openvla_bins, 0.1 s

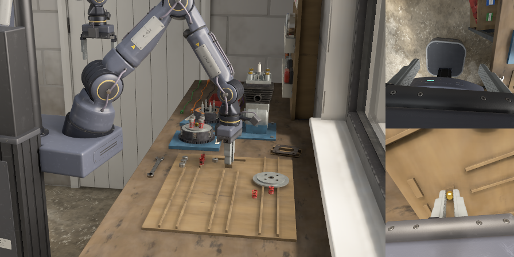R 117 99 1732, 0 95 31, -40 29 -87, 13. L -348 -266 2014, 0 95 31, 94 11 -31, 110. Base. Camera 668, 0 -95 -31

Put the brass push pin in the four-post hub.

128 122 126 128 128 128 18 128 128 128 128 128 128 255 128 128 128
